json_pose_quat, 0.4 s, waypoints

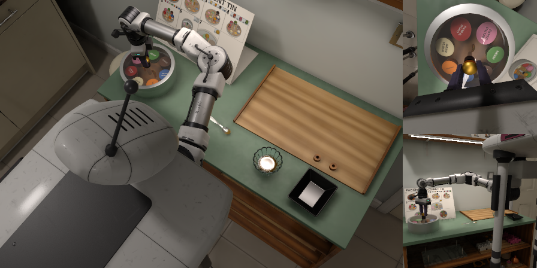R 603 460 114, 0 -1 -100, 83 56 0, 31. Base. Camera 45 -337 1312, 31 32 -89, 58 -81 -9
{"arm": {"position": [0.603, 0.460, 0.114], "rotation": [0.003, 0.469, 0.883, -0.003], "gripper": 0.031}, "base": [0.000, 0.000, 0.000]}

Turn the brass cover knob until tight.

{"arm": {"position": [0.602, 0.459, 0.115], "rotation": [0.003, 0.519, 0.855, -0.004], "gripper": 0.019}}
